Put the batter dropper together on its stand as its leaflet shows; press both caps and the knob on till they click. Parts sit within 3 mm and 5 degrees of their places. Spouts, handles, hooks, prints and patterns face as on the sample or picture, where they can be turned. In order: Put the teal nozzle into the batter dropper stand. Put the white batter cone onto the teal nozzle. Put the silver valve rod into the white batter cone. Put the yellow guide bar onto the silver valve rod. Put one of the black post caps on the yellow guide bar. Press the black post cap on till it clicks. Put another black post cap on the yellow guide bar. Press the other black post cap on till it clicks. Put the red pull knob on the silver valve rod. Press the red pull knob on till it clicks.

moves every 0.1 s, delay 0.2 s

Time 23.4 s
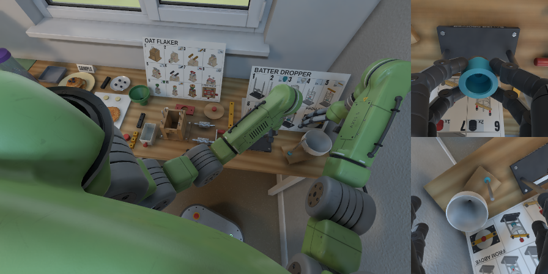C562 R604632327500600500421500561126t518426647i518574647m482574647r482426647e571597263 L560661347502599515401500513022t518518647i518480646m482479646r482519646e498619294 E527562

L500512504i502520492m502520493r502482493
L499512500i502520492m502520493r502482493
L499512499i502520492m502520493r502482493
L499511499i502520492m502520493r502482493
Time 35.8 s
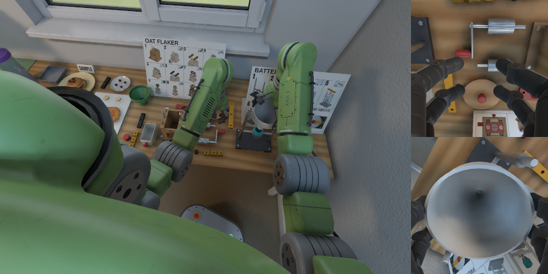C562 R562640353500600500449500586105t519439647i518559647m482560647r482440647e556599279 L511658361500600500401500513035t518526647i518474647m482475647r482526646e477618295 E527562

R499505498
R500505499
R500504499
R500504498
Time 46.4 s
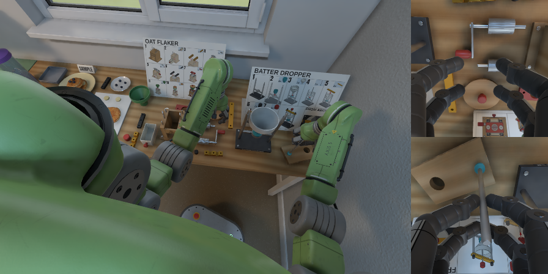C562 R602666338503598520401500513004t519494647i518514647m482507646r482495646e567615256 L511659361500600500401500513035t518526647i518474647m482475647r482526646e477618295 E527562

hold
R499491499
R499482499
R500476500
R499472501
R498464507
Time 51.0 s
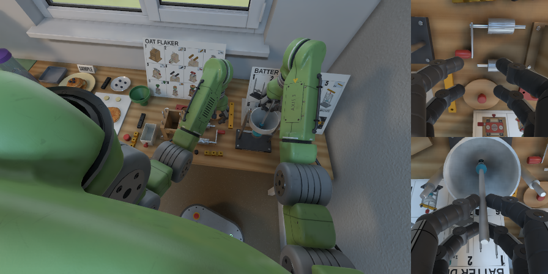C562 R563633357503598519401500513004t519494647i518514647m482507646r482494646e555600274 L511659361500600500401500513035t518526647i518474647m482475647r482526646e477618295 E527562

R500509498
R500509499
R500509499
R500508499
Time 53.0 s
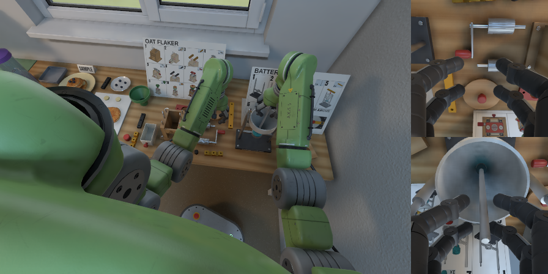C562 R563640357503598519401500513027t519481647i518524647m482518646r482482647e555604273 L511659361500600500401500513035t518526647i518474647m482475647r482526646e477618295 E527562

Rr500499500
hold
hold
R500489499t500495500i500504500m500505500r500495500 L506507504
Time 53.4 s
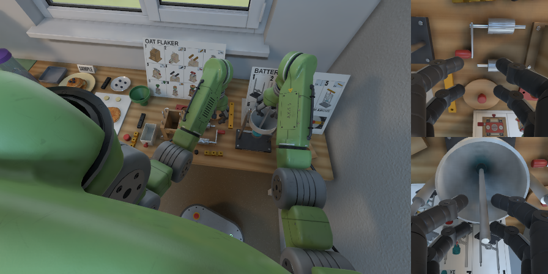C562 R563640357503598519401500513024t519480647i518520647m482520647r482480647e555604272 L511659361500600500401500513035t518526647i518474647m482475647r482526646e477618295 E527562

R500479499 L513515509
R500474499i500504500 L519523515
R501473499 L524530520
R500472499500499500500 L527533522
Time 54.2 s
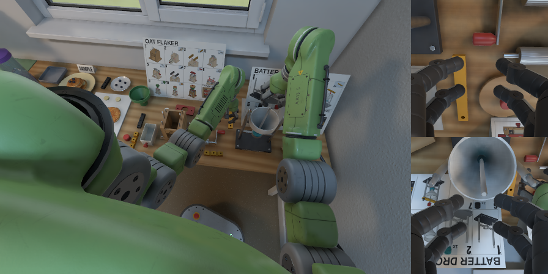C562 R564621356501598520400500503033t519475647i518524647m482524647r482475647e556591273 L528680374499600499401499513035t518526647i518474647m482475647r482526646e488620308 E527562

R524493478500469500500 L514512508e511493512
R526503475500469501500 L507506503e506495507
R525510476500469500500e514504488 Le502498502
R522516476500468500500e512511492
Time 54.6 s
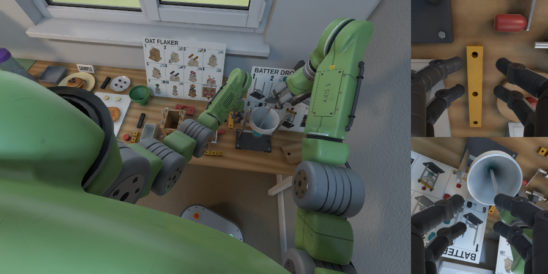C562 R573617348492598519409500459033t519475647i518525647m482524647r482475647e561586267 L534686379499600500401499513035t518526647i518474647m482475647r482526646e493617314 E527562

R520518477499468500500e511510493
R518520478500468500500e509507492
R516522478500468500500e507506492
R512525478500469500500e505508492
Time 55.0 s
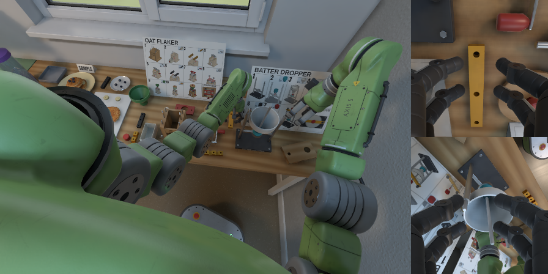C562 R581623340485598514433500425033t519475647i518524647m482524647r482475647e565589264 L534685379500600500401500513035t518526647i518474647m482475647r482526646e492617314 E527562

R509526478500469499500e503508493
R507527478500468499500e502509493
R505527478500468500500e501509493
R505526477500468500500e500509493
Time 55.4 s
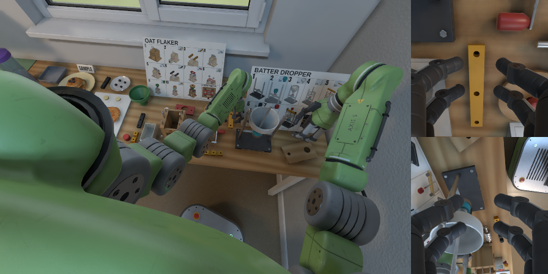C562 R587636329480598504481500402033t519475647i518525647m482524647r482475647e567593258 L534686379500600500401500513035t518526647i518474647m482475647r482526646e492617314 E527562

R505525476500469500500e499508493
R506523476500470500500e499508493
R507521477500472500500e499507493
R507519477500480500500e499510491
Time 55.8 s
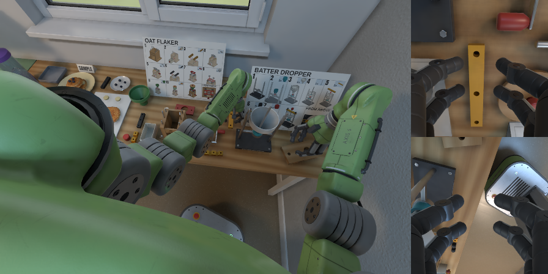C562 R589647320479598496522500403033t519475647i518524647m482524647r482475647e567596255 L534685379500600500401500513035t518526647i518474647m482475647r482526646e492617314 E527562

R508518477500490500500e498513488 Le501496502
R507515479500496500500
R506511484
R503507490
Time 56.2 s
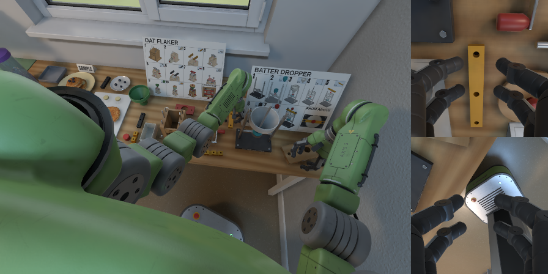C562 R593655310481598491546501411033t519475647i518525647m482524647r482475647e566601250 L534686379500600500401500513035t518526647i518474647m482475647r482526646e492617314 E527562

hold
hold
hold
hold
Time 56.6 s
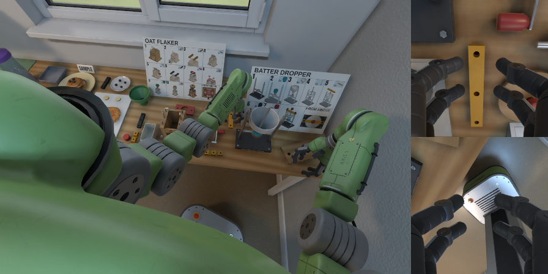C562 R594658307481598491546501411033t519475647i518524647m482524647r482475647e566603247 L534686379500600500401500513035t518526647i518474647m482475647r482526646e492617314 E527562

hold
hold
R499499500
L499499499
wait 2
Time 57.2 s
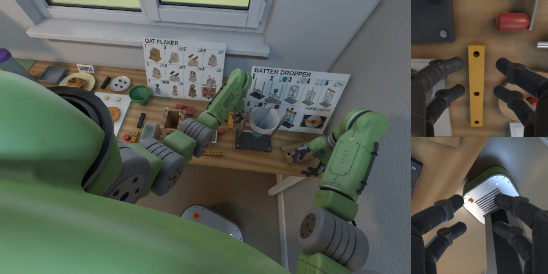C562 R594658308481598491546501411033t519475647i518525647m482524647r482475647e566603247 L534686379500600500401500513035t518526647i518474647m482475647r482526646e492617314 E527562

L499507498
L499515496500499500500
L499519496
L499520496
L499517498
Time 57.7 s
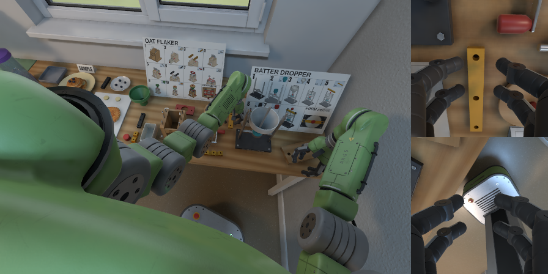C562 R594658308481598491546501411033t519475647i518525647m482524647r482475647e566603247 L534690378499600500401500512035t518526647i518474647m482475647r482526646e492618314 E527562

L500511499
hold
L499501499
L499500499
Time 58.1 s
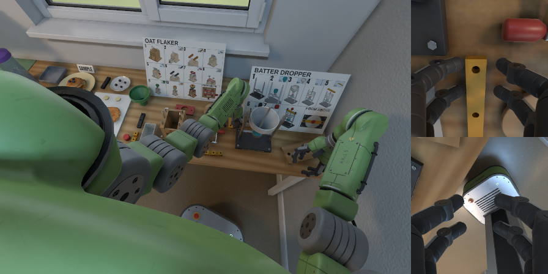C562 R594658308481598491546501411033t519475647i518525647m482524647r482475647e566603247 L534697378500600500401500512035t518526647i518475647m482475646r482526646e493618314 E527562

Li500499500
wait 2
Lt500495500i500505500m500505500r500495500
hold
L499500499500499500500t500495500m500505500r500495500
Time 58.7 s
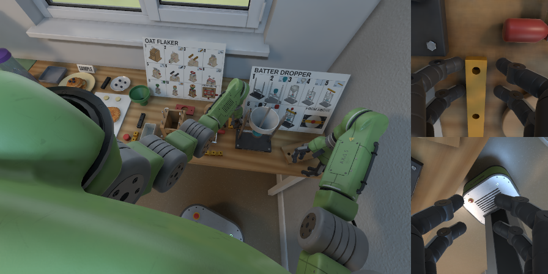C562 R594658308481598491546501411033t519475647i518524647m482524647r482475647e566603247 L534697378500600500401500512035t518525647i518474646m482475646r482526646e493618314 E527562

Lt500495500i500505500m500505500r500495500
L499500499500500500500t500495500i500505500m500505500r500495500
Lt500495500i500505500m500505500r500495500
Lt500500499i500499500m500499500r500495500
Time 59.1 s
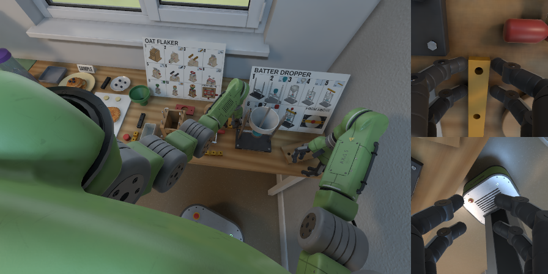C562 R594658308481598491546501411033t519475647i518525647m482524647r482475647e566603247 L534697378500600500401500512024t518519647i518479646m482479647r482520646e493618314 E527562

Lt500494497i500509497m500509497r500492497
Lt500488495i500518493m500518493r500484493
Lt500483493i500525489m500525489r500478489
Lm500524490
Li500523490
Lr500479491
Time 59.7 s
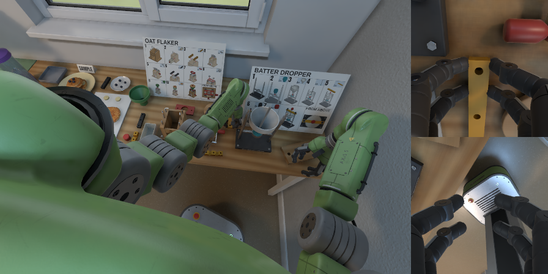C562 R594658308481598491546501411033t519475647i518525647m482524647r482475647e566603247 L534697378500600500401500512018t518516646i518482646m482482646r482516646e493618314 E527562

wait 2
L499489499500502500500
L498477499500505500500
L495463499500511500500
L491453497500517500500
L486449495500520500500
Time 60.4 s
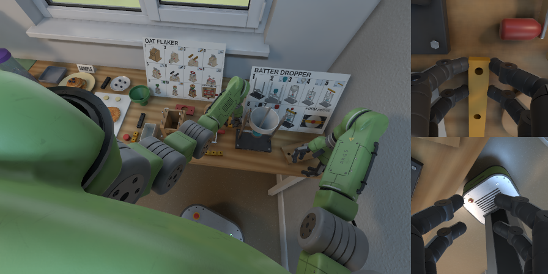C562 R594658307481598491546501411033t519475647i518524647m482524647r482475647e565603247 L533690377500600500402500517018t518516646i518482646m482482646r482516646e491618312 E527562

L480449493500520500500
L475450491500521501500
L474451490500521501500
L479451489499521501500
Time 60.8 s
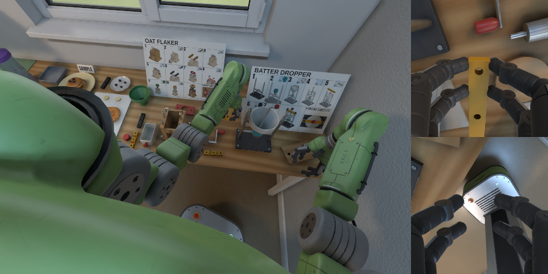C562 R594658308481598491546501411033t519475647i518524647m482524647r482475647e566603247 L528671376501600500409500542018t518516646i518482646m482482646r482516646e488618309 E527562

L487450489499521501500
L504450491499521501500
L521452493499521500500
R500500499 L534457494500521500500
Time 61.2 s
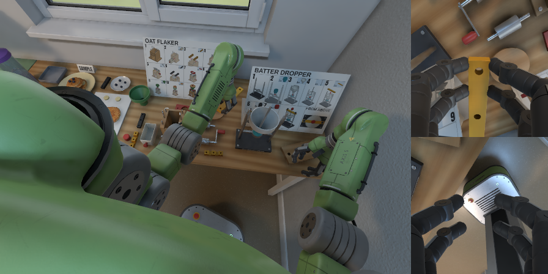C562 R594658308481598491546501411033t519475647i518525647m482524647r482475647e566603247 L519648371500600501429500571018t518516646i518482646m482482646r482516646e484607306 E527562

L540462495500521501500
L543465494500521500500
L545468492500521499500
L546471491500521500500
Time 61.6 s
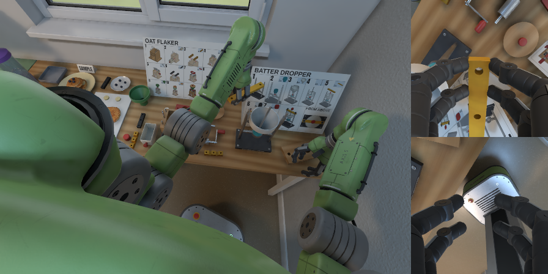C562 R594658308481598491546500411033t519475647i518524647m482524647r482475647e566603247 L532632369500600500452500588018t518516646i518482646m482482646r482516646e491595309 E527562

L547473490500521500500
L547475488500520499500
L548476487500520499500
L548478486501519499500
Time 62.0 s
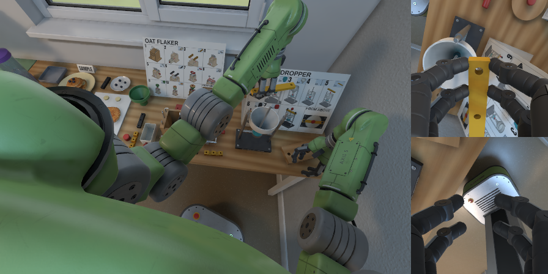C562 R594658307481598491546500411033t519475647i518524647m482524647r482475647e565603247 L552619366499600500482500598018t518516646i518482646m482482646r482516646e503581312 E527562

L548479485501517498500
L544482484500510498500
L539484485
L529489489
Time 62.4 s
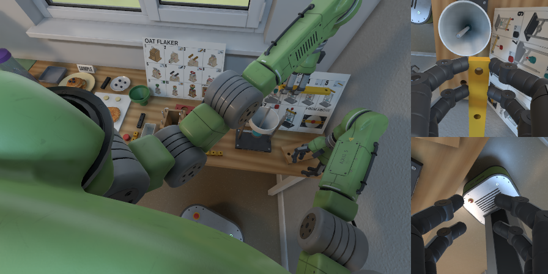C562 R594658307481598491546501411033t519475647i518524647m482524647r482475647e565603247 L576609359499600500513500599018t518516646i518482646m482482646r482516646e520567313 E527562

L519492492
L508496496
hold
hold
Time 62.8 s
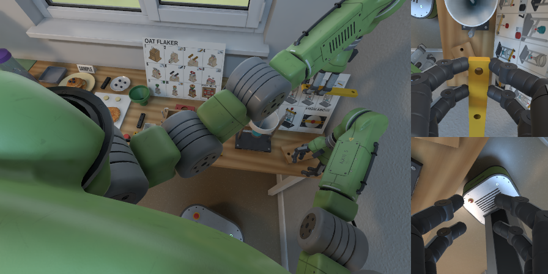C562 R594658307481598491546501411033t519475647i518525647m482524647r482475647e565603247 L588605355499600499513501599018t518516646i518482646m482482646r482516646e526563312 E527562

hold
hold
hold
L497500499
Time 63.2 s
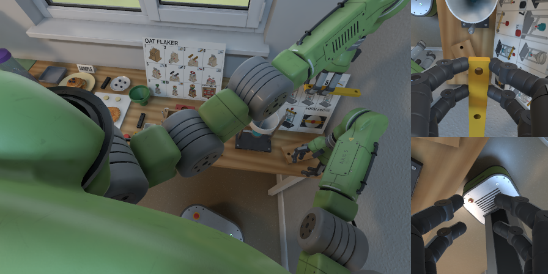C562 R594658307481598491546501411033t519475647i518525647m482524647r482475647e565603247 L589604355500600500513500599018t518516646i518482646m482482646r482516646e527563312 E527562

hold
hold
hold
B497503500
B490511500
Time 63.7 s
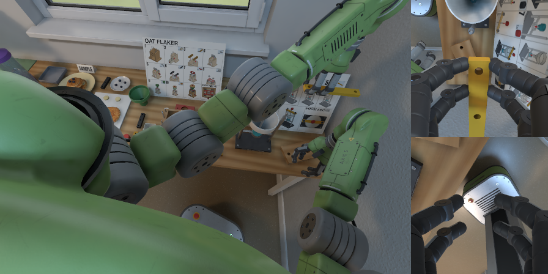C562 R594658307481598491546501411033t519475647i518525647m482524647r482475647e565603247 L588605355500600500513500599018t518516646i518482646m482482646r482516646e527563312 E527562

R497499499500500499500 B481523500
R494497498 B472534500
B467540500
B465543500
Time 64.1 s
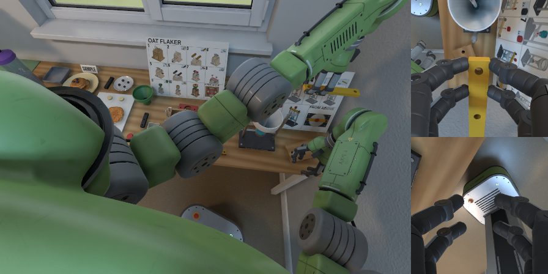C562 R591659307481598491546501411033t519475647i518525647m482524647r482475647e563603247 L587605354499600499513501599018t518516646i518482646m482482646r482516646e525563312 E527562

Re503502504 Le502490500 B466541500
B471535500
B479525500
B488513500
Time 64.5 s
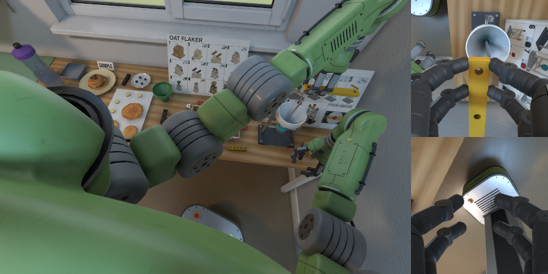C562 R595658307482598491546500411033t519475647i518524647m482524647r482475647e570604248 L589604355501600500513500599018t518516646i518482646m482482646r482516646e531562313 E527562

hold
hold
hold
hold
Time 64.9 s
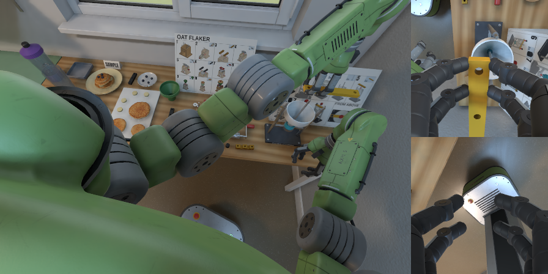C562 R594659308482598491546500411033t519475647i518525647m482524647r482475647e566604248 L589605355500600500513500599018t518516646i518482646m482482646r482516646e527562312 E527562

hold
Lt500485494r500478490
L496498499
hold
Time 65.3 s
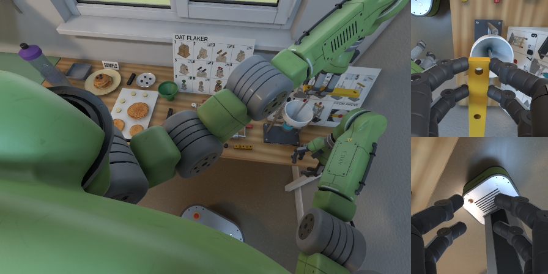C562 R594658307482598491546500411033t519475647i518525647m482524647r482475647e565604247 L588605355500600500513500599018t518516646i518482646m482482646r482516646e526562312 E527562

hold
hold
L499505499
L498511499
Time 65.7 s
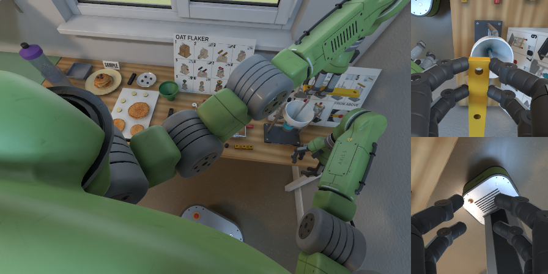C562 R594659307481598491546500411033t519475647i518524647m482524647r482475647e565604247 L588605355500600500513500599018t518516646i518482646m482482646r482516646e526562312 E527562

L497516499
L498519500
L499516500
L499511500
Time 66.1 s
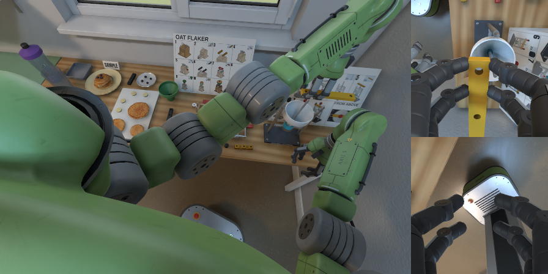C562 R594658307482598491546500411033t519475647i518525647m482524647r482475647e565604247 L589612355500600500513500599018t518516646i518482646m482482646r482516646e527567312 E527562

L499505499
hold
hold
hold
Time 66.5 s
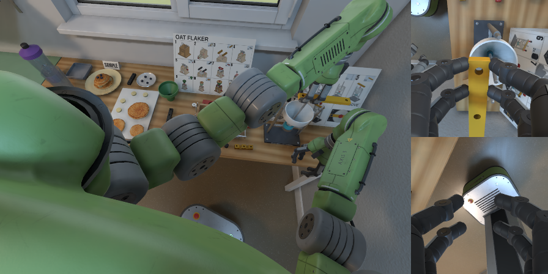C562 R594659307481598491546500411033t519475647i518525647m482524647r482475647e565604247 L589616355500600499513501599018t518516646i518482646m482482646r482516646e526569312 E527562

hold
L495503505501500500500
L492507510
L490510512
L489511513500499500500
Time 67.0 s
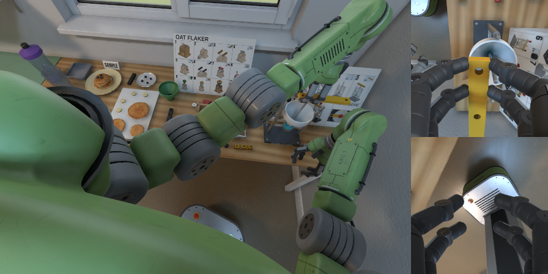C562 R594659307482598491546500411033t519475647i518525647m482524647r482475647e565604247 L588617357500600500513500599018t518516646i518482646m482482646r482516646e526570313 E527562

L490511512
L491510510
L493509506
L496507502
